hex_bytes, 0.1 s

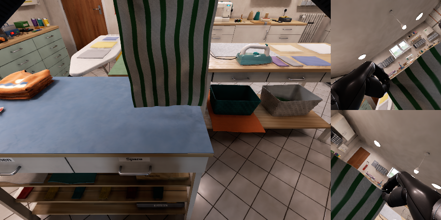R 133 -18 549, -16 65 75, -13 -76 63, 0, tips 15 44 122, 21 57 125, 4 54 124, -13 52 122, -27 53 109. L -134 -18 550, 16 64 75, -13 77 -63, 0, tips 14 -43 122, 21 -55 125, 4 -56 124, -12 -52 122, -27 -54 109. Base. Head 0 31. Camera 1329, 0 61 79, 100 0 0

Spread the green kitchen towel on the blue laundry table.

800800800800800800FFF800800800800800800800800800800800800800800800800800800800800800FFF800800800800800800800800800800800800800800800800800800800800
